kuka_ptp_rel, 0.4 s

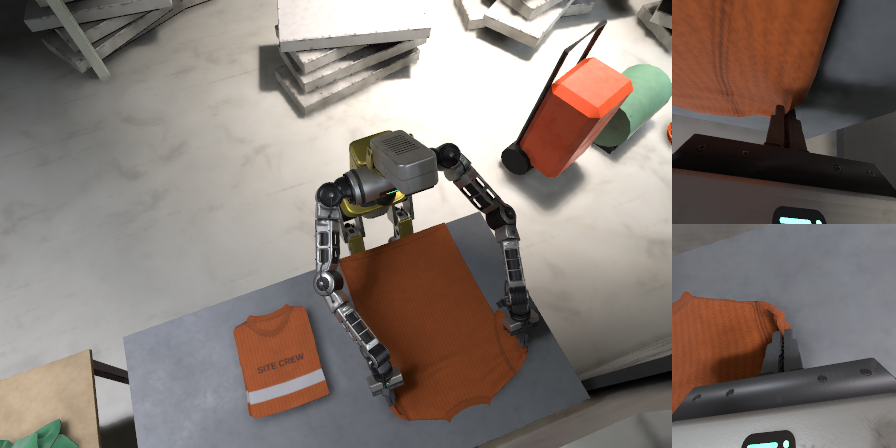R joints 62 23 -56 47 42 -50 -158, 716 -254 823, 64 0 -77, 0 -100 0, 4. L joints 62 28 -61 54 -135 50 27, 702 265 822, 64 0 -77, -1 100 0, 3. Torso joints 374. Base. Camera 799 -421 2430, -44 13 -89, 35 94 -4

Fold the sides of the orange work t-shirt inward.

R: PTP_REL {A1 0.24, A2 -0.46, A3 0.01, A4 -0.96, A5 0.14, A6 0.31, A7 -0.42}
R: GRIP(0.0)
L: PTP_REL {A1 0.14, A2 -0.24, A3 0.02, A4 -0.52, A5 0.14, A6 -0.13, A7 -0.29}
L: GRIP(0.3)
